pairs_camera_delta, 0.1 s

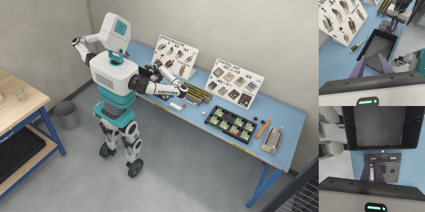R -20 -151 2086, -3 67 74, 69 -52 50, 12. L -271 -423 2060, 54 56 62, 0 74 -67, 48. Base. Camera 1505, 4 -67 -74

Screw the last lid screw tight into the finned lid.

R: position x=-1 y=+1 z=-1 rotation rx=+0.3 ry=-4.4 rz=-4.8 grip=+10 | L: position x=+0 y=+0 z=+0 | base forward=+0 left=+0 turn_left=+0.0
